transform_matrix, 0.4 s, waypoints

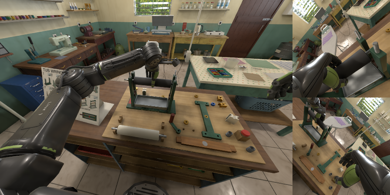R 353 -327 346, 0 0 -100, 96 27 0, 44, tips 15 17 124, 21 76 125, 4 76 125, -13 77 122, -27 78 109. L 600 52 206, 0 5 -100, -100 1 0, 40, tips 15 -19 124, 21 -74 126, 4 -74 126, -13 -75 121, -28 -73 109. Base. Head 10 42. Camera 107 12 531, 73 13 -67, 17 -99 0
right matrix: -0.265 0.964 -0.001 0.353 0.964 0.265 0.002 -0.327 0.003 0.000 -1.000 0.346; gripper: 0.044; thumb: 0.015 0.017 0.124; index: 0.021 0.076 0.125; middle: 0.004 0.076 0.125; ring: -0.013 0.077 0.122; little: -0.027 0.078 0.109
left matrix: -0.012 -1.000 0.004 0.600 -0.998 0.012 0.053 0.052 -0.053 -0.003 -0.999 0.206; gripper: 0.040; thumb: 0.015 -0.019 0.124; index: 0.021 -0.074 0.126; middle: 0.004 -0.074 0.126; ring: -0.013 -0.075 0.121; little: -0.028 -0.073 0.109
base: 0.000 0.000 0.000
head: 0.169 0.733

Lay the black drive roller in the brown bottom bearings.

right matrix: -0.265 0.964 -0.001 0.353 0.964 0.265 0.002 -0.327 0.002 0.000 -1.000 0.346; index: 0.021 0.077 0.125; little: -0.027 0.079 0.109
left matrix: -0.013 -1.000 0.005 0.599 -0.998 0.013 0.054 0.052 -0.054 -0.004 -0.999 0.156; gripper: 0.025; thumb: 0.015 -0.046 0.116; index: 0.020 -0.059 0.123; middle: 0.004 -0.067 0.123; ring: -0.012 -0.071 0.121; little: -0.028 -0.072 0.109
